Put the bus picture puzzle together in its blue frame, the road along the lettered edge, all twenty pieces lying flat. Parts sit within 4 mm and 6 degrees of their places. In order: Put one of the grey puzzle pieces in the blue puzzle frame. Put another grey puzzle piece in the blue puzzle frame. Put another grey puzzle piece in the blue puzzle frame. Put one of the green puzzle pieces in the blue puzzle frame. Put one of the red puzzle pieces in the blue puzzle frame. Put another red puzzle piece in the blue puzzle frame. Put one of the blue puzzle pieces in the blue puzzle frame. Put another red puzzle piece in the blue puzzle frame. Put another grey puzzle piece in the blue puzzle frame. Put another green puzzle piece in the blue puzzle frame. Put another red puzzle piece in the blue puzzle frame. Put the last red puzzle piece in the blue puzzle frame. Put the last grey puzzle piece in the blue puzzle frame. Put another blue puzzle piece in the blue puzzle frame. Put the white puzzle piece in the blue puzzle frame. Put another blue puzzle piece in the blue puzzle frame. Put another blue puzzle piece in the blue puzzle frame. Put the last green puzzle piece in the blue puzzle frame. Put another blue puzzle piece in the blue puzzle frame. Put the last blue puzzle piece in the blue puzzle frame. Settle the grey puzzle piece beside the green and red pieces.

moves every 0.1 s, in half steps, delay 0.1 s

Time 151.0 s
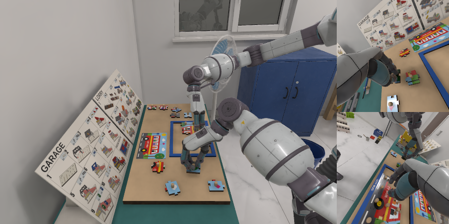C530 R533641463502600495488496401018t521539653i534577655m509577654e626579550 L520637397497600497599503513000t522453653i534435655m509431654e607608305

R437500613500558502500 L485500636494558499500e442488567
R437502613500560502500 L487500635496558499500e445486570
R435500613503560504500 L485498636496558499500e446482574
R437500611503558504500 L485500636496558501500e447478578
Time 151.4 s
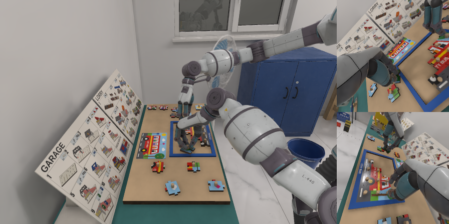C530 R519641487500600495448496415018t521539653i534577655m509577654e633576556 L517637426497600492596501471000t522453653i534435655m509431654e595605320

R437500613502558502500 L487502637496558501500e447476580
R435500611502560502500 L487500637496560503500e448472586
R435500611503560504500 L485500636495560503500e453468591
R437502611503558504500 L484500634497558505500e456464595
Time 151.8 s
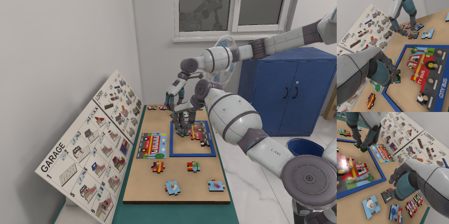C530 R506641511499600497417497444018t521539653i534577655m509577654e634572559 L514636454492599488575498434000t522453653i534435655m509431654e583600339

R438504607502556502500 L488502629497554505500
R450512586502546502500 L491508604499546504500
R462514563504534501500 L491514577500534502500
R481512535504518501500 L496524540502518502500
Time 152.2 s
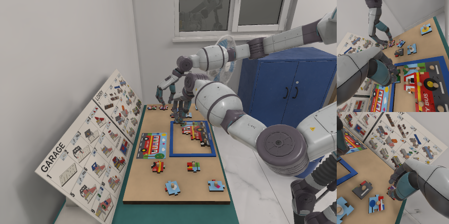C530 R494642533498600498402497480018t521539653i534577655m509577654e631572557 L511637481484598488544496410000t522453653i534435655m509431654e575592359

R492506510502508502500 L499528515502508502500
L500526500
R500500498502500502500 L502518502
L502512500
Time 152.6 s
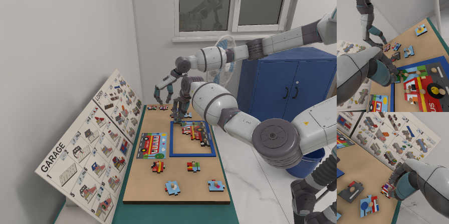C530 R491643538497600499401497489018t521539653i534577655m509577654e629572556 L510642486483598490536497407000t522453653i534435655m509431654e575592364

L500506500
hold
hold
hold
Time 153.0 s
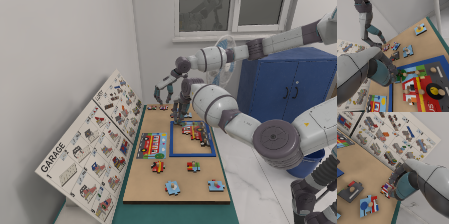C530 R491643538497600500401497489018t521539653i534577655m509577654e630572556 L510644486483598490536497407000t522453653i534435655m509431654e576593364

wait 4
R500508498 L500504500500504498500
R500514498t500502500i500498500m500498500 L498506500498510498500
R500522500500498500500t500505500i500495500m500495500 L498508500
R498524502t500505500i500494500m500495500 L500506500
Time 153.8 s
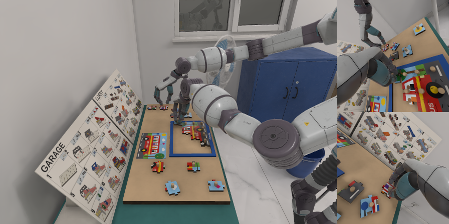C530 R491645537497600500401497489017t521539653i534577655m509577654e629573556 L510644486483598490533496406000t522453653i534435655m509431654e575593364

R500522500t500505500i500494500m500495500 L505506503
R500514498t500505500i500494500m500495500 L505502505
R500506500t500505500i500494500m500495500 L505502505
Rt500503500i500495500m500495500 L502504502502500498500
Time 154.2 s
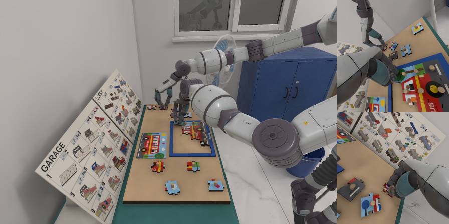C530 R491649538497600500401497488004t521545653i534570655m509570655e629575554 L510645487483598490532496405000t522453653i534435655m509431654e575593365

Rt500503499i499498499m500499499 L498506498507500493500
Rt501506497i499498498m500498498 L493508495512500487500
L490512492516500480500
Rt501508498i499496499m500496499 L490512492520500480500
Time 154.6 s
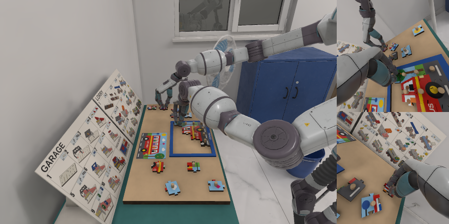C530 R491649537497600500401497488001t521547653i534567655m509568654e629575554 L510646486487599494532499405000t522453653i534435655m509432654e576594364

Rt500507499 L494508493514500487500t500495499i499503499m500501499
L499508496505500495500t500494499m499502499
hold
hold
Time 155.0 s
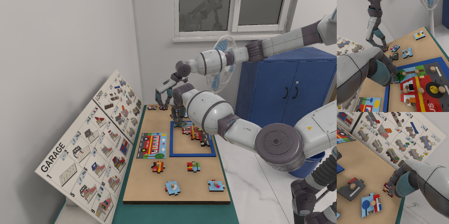C530 R491649538497600500401497488000t522547654i534567655m509568655e629575554 L509647486497600504532504405000t522452653i534435655m509430655e577595363

Lt500496499
hold
hold
L498502500
L498498500
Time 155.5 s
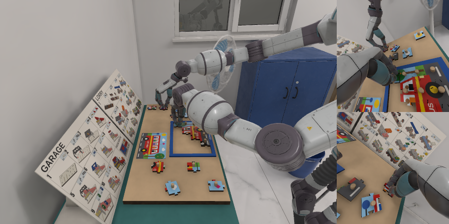C530 R491649538497600500401497488000t522547654i534567655m509568655e629575554 L509647486498600503532504405000t522451653i534435655m508430655e577595363

L500494502497500505500
L500488502494500509500
L503488504489500515500
L505492503487500515500e490484502
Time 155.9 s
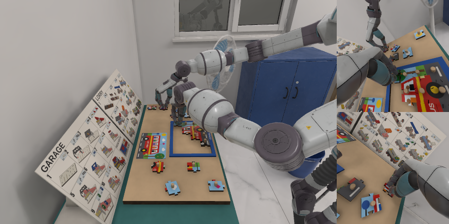C530 R491649538497600500401497488000t521547654i534567655m509568655e629575554 L509645486493600500532502405000t522452653i534435655m508430655e576595363

L505498505487500515500
L503498504488500513500
L502502502493500507500
hold
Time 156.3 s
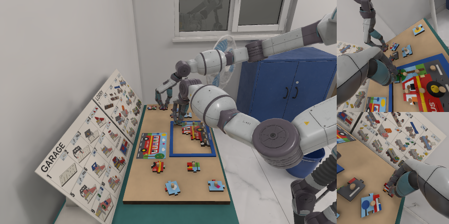C530 R491649538497600500401497488000t521547654i534567655m509568655e629575554 L510645486483598491532497405000t522452653i534436655m508430655e575592363

hold
hold
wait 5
L502500500500498498500
L504500499502498498500
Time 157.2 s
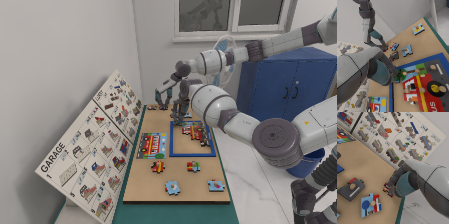C530 R491649538497600500401497488000t521547654i534567655m509568655e629575554 L510644486483598491532497405000t522452653i534436655m508430655e575592364

L502502500
L502506500
L503506504
L505504505
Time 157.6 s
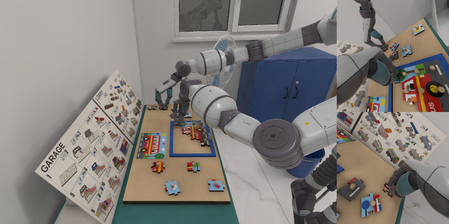C530 R491649538497600500401497488000t521547654i534567655m509568655e629575554 L510645486484598492533497405000t522452653i534436655m508430655e575593363

L505502505
L503502504502500498500
L498506498507500493500
L493508495512500487500
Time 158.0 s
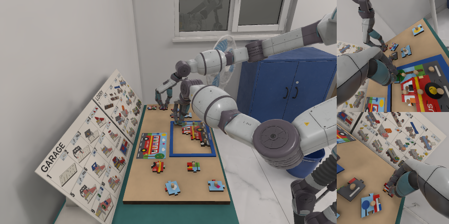C530 R491649538497600500401497488000t521547654i534567655m509568655e629575554 L511645487484598492533498406000t522452653i533436655m508431654e576593364

L490512492517500482500
L490512492520500480500
L493508495513500485500
Lt500496499
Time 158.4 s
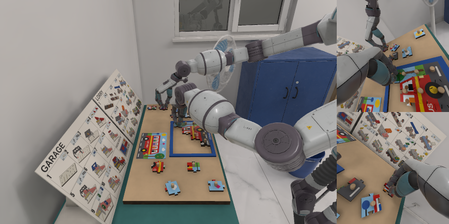C530 R491649538497600500401497488000t521547654i534567655m509568655e629575554 L510647486496600503533504406000t522452653i533436654m508431654e577595362

hold
L500502500t500497499
hold
hold
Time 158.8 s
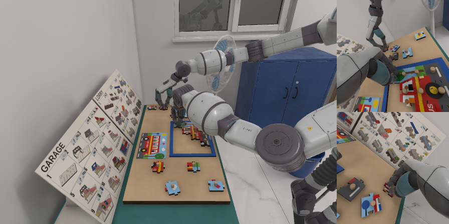C530 R491649538497600500401497488000t521547654i534567655m509568655e629575554 L509647486498600505533505406000t522452653i533436654m508431654e577595362

hold
L502502500502498500500t500498499i500500499m501501499
L502504500504498499500t500502500i500494501m501498500
Lt500507500i501489501m501494500
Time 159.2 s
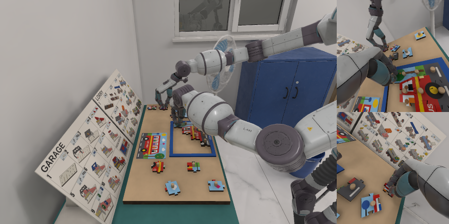C530 R491649538497600500401497488000t521547654i534567655m509568655e629575554 L509648486498600505533505406000t522453653i533436654m509431654e577595362

L502502502502500500500t500508500i500489500m500493500
Li500492499m500494500
Li500496500m500497500
L498498498m500499500
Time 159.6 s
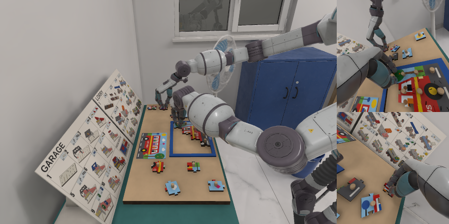C530 R491649538497600500401497488000t521547654i534567655m509568655e629575554 L510648486499600507534507406015t521460653i534425654m509424654e578596361

R500500500 L498494498
R500490500 L500484500
R500478500 L500476498
R502462498500498500500e503480514 L496464491500496500500
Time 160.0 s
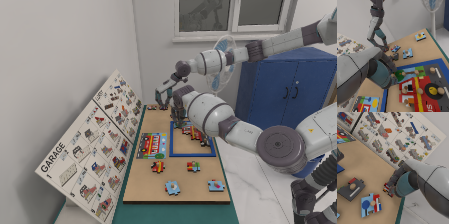C530 R491649538497600500401497488000t521547654i534567655m509568655e629575554 L510647486499600507534507406018t522461653i534423655m509423654e578596361

R507454486500492500500e506476517 L493462475500490500500
R519458455500474502500 L484472440498476500500
R531468420503452505500 L473486408498464500500
R543486391506434507500 L465496381500454498500e520512410
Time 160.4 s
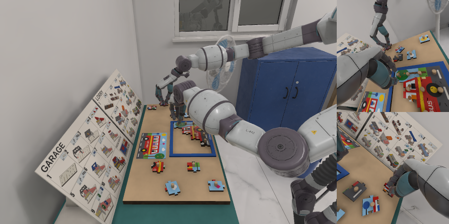C530 R493640534496600500402496479000t521547654i534567655m509568655e631571558 L508639480498600506542507409018t522461653i534423655m509423654e577595355

R549494372504424509500 L461498371500450498500
R554500362502418510500 L459500368498448500500
R555504362500416508500 L459504370498448500500
R556502364498416509500e476524472 L459502370498448498500
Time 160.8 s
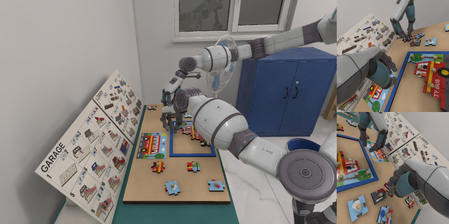C530 R502638508489599501426492433000t521547654i534567655m509568655e633573558 L500639453497600505571506430018t522461653i534423655m509423654e582598336

R554500364496416509500e468522466 L459500370496448499500
R554502364495416507500 L459504370496448499500
R551504371495420505500 L462510375498450500500e523504452
R542510394495434505500 L469512396498460500500
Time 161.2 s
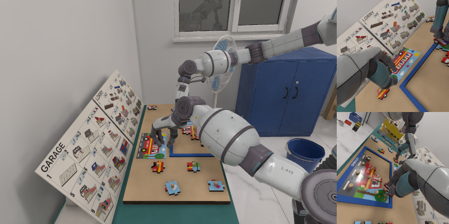C530 R512638483483598493471488405000t521547654i534567655m509568655e627578551 L492639429496600503590505457018t522461653i534423655m509423654e589600323

R529516423495452503500 L476514423498470498500
R516526458496472501500 L486512462498484498500
R507532484498488498500 L496510489496494501500
R504528497 L500506500
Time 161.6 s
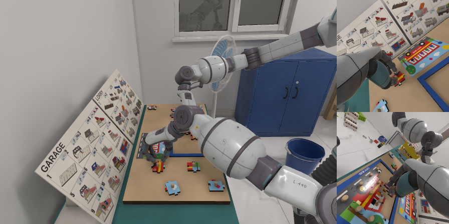C530 R520641462484597482515485402000t521547654i534567655m509568655e621583543 L485641408496600502599504483018t522461653i534423655m509423654e592601317

R500520500
L500500500500500500500
R500502498
hold
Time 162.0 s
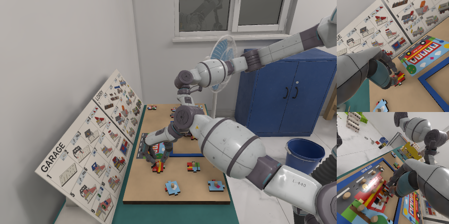C530 R520645462485597482516484403000t521547654i534567655m509568655e620585541 L485642408496600501599504484018t522461653i534423655m509423654e592601318

L500500500
hold
hold
hold
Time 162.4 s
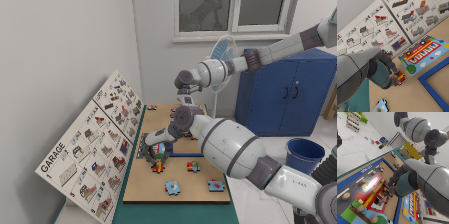C530 R520645462485597482516484403000t521547654i534567655m509568655e620585541 L485642408496600501599504484018t522461653i534423655m509423654e592601318

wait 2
R500504500 L500506500
R502508500 L500514500i500502500m500501500
R502510500 L500522500500502500500t500496500i500505500m500504500
R500508500 L500522500i500506500m500504500
R503504504 L500518500i500506500m500505500
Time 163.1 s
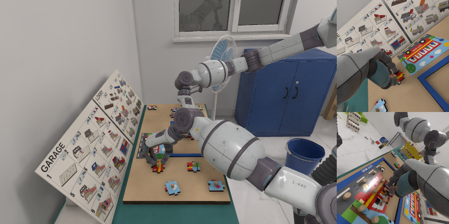C530 R521646462485597482516484403000t521547654i534567655m509568655e620585541 L485644408496600501599504484017t522461653i534424655m509423654e592602318

R507502507502498500500 L500514500t500497500i500506499m500505500
R507504507 Lt500497500i500506499m500505500
R502504502502500498500 L500502502i500505500m500505500
R498506498507500493500e485488495 Lt500501500m500505500
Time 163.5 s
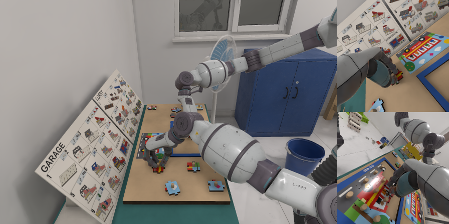C530 R521647462485597482517485403000t521548654i534567655m509568655e621585541 L485648408496600501598504483004t522456653i534433654m509430654e593603318

R495508495512500487500 Lt500498499i499500499m500501499
R493512493517500482500 Lt500495499i499500499
R492512491520500480500 Lt500496499i499499499
R495508495515500485500 Lt500496500i500501500m500501500
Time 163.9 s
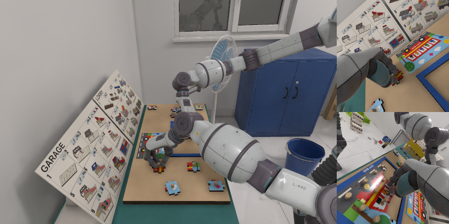C530 R521648462493599489516491402000t521548653i534567655m509568655e615583538 L485648408496600501598504483002t522455653i534434654m509432654e593603318

Rt501505498 Li500502499
Lt500497499m500502499
R500498500t501506498 Lt500496499i499503500m500503499
hold
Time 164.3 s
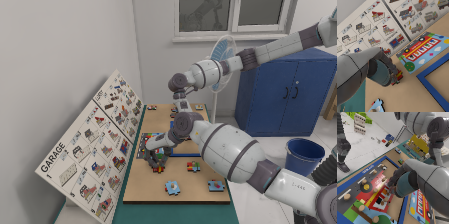C530 R520650461500600496516496401000t521548653i534567655m509568655e611581535 L485648408496600501598504483001t522454653i534434654m509431655e593603318

hold
hold
Li500502499
hold
